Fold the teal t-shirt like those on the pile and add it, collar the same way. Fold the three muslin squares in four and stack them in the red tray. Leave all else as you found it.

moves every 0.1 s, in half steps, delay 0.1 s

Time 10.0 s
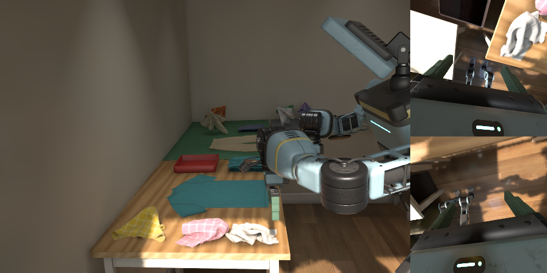C513 R597631621500600501508499600110e641598679 L543622523500600500508500600110e569577451

hold
B500499500
B502497500
B504494500
B505491499
B506488499
B508485499
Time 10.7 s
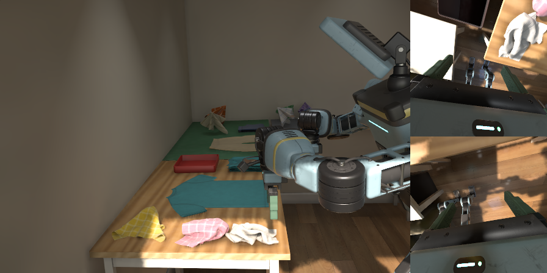C513 R595631624500600501508499600110e640598683 L541622526500600500509500600110e567577455

B510482499
B511480499
B513478499
B514475499
B515472498
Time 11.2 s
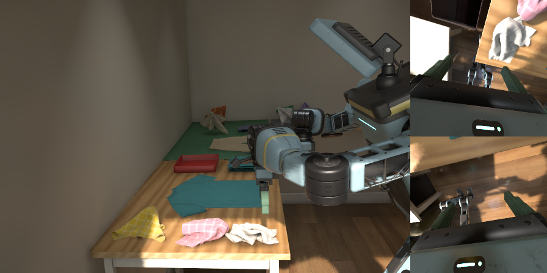C513 R591631635500600501509499600110e635598695 L536622538500600500509500600110e562577467

B516470498
B518469498
B519467498
B519465498
B520464498
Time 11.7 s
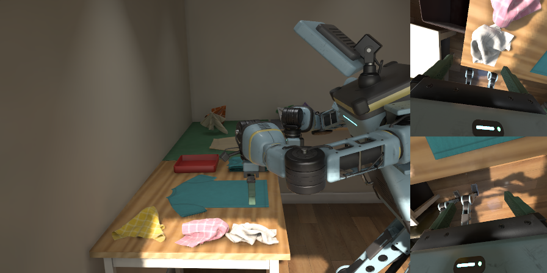C513 R583631654500600501509499600110e628598714 L528622557500600500510500600110e553577486

B521463498
B521462498
B521461498
B521461498
B522461497
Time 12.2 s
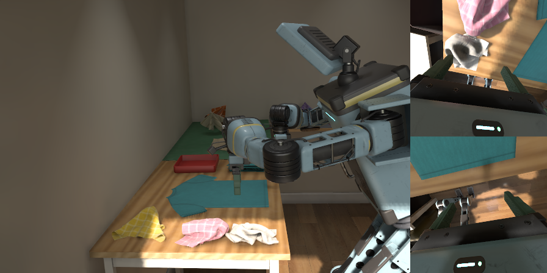C513 R574631676500600501510499599110e620598736 L519622580500600500511500599110e543577509

B522461497
B522461498
B522461498
B521462498
B520463498
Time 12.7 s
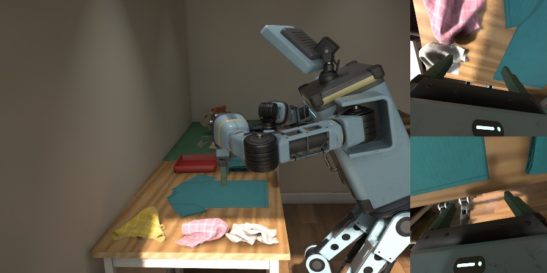C513 R566631700500600501511499599110e611598759 L509622604500600500511500599110e532577533

B520464498
B519466498
B518467498
B517469498
B516470498
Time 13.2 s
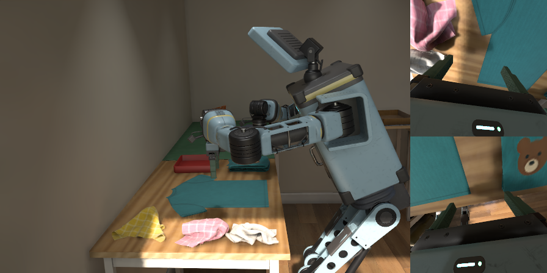C513 R558631720500600501512499599110e604598779 L501622625500600500512500599110e524577553

B515472498
B514475499
B513478499
B512480499
B510483499
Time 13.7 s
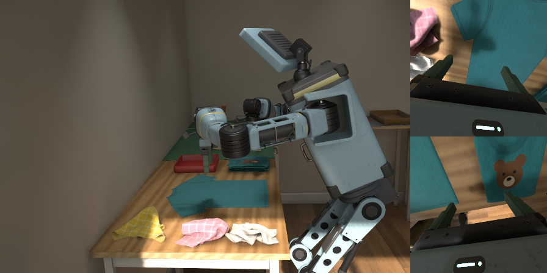C513 R552631736500600501512499599110e599598793 L495622640500600500513500599110e517577568

B508485499
B506488499
B505491499
B503494500
hold
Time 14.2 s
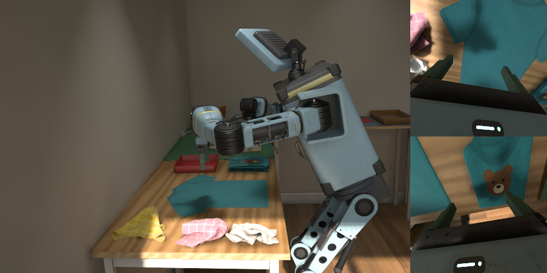C513 R550631743500600500513499599110e597598799 L492622648500600500513500599110e515577575

hold
hold
hold
hold
hold
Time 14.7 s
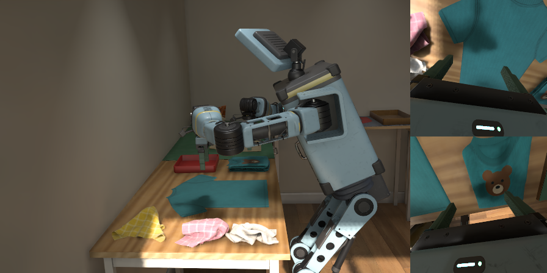C513 R550631743500600501513499599110e597598799 L492622648500600500513500599110e515577574

hold
R499500497500500500497 L500500500500500500497
R490504484e476510491 L497502496
R479508466500500500495e453516482 L492506494500500500495
R467512444e428518470 L486508487
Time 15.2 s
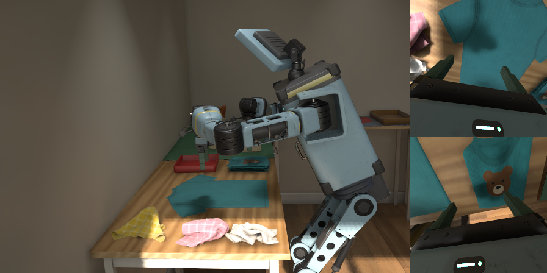C513 R548631741500600500513499599102e592600798 L491622648500600500513500599102e515578574

R461514428500500500495e412514462 L484510483500500500495
R473514418e410504461 L483514479
R485512415500500500495e415494460 L483516476500500500495
R493508412e417488456 L481514471
R497508410498500499495e417482451 L481516466500500500495
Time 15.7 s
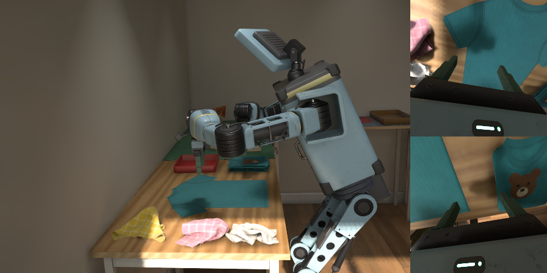C513 R541635720501600501513499599092e568600787 L487625642500600500513500599092e516578570

R497508410e417476447 L480518464
R498506411500500500495e417468441 L481518465500500500495
R501506410e421466434 L481516465
R501508410498500499493e431484425 L482518467500500500494
R501510410e442492421 L485520471
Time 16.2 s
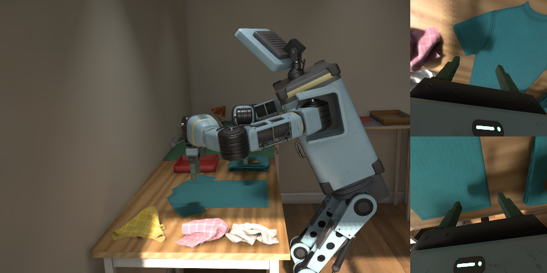C513 R541637696500600501512499599076e546593769 L481630633500600500513500599076e519580565

R503510410497500501492e448490418 L485520475500500500493
R506510408499500502500e454496410 L483516479
R511512403500500500492 L484520477500500500493
R514510400 L483518479
R518514402498500499493 L483520479500500500494
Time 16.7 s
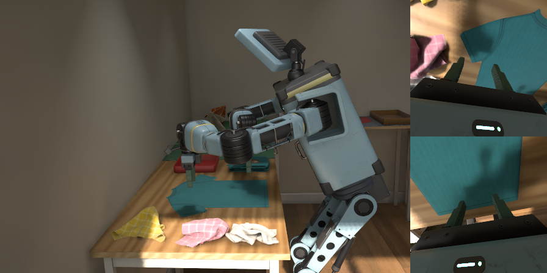C513 R542640670500600501513499599059e534594743 L477635626500600500513500599062e521582562

R520516403 L486522482
R521516406497500501492 L486524482499500502493
R520518412 L490528484
R518522420499500502492 L491530487500500500493
R514526429e509506431 L493534492
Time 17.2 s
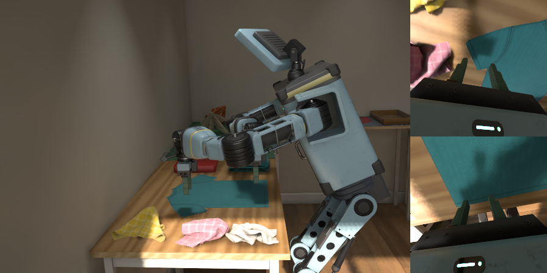C513 R547644645500600500513500599038e534599718 L473642622500600500513500599043e522585561

R511530439 L495540496
R507542452 L498552499
R504552464 L500560500
R501546479 L500554500
R502536487 L500540500
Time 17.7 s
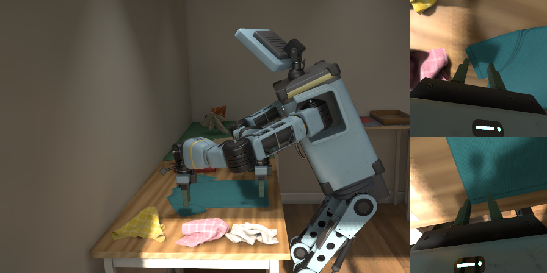C513 R549655631500600500513500599036e537603707 L472655621500600500513500599042e523591563

R501520494 L500520500
hold
hold
R499502502 L500502500
R499506502 L500506500
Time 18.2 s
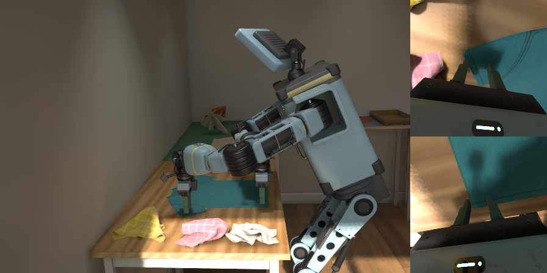C513 R549659630500600500513500599036e538604707 L472659621500600500513500599042e523592563

R501510503 L500510500
R503512504 L500514500
R502514505 L500514500
R500514504 L500512500e497498501
R501510503 L500510500
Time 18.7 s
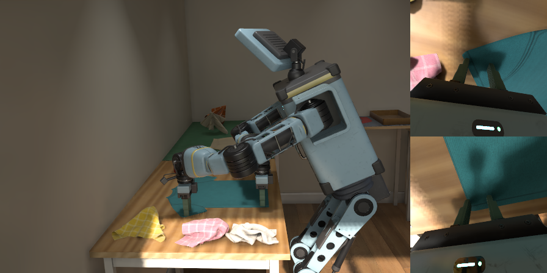C513 R550662631500600500513500599036e538606708 L472662621500600500513500599042e523593563

R499506502 L500510500
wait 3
L500508500
L500506500
hold
hold
R499504502500500500495 L501506503500500500494
R500504504500500500490 L500506504500500500490
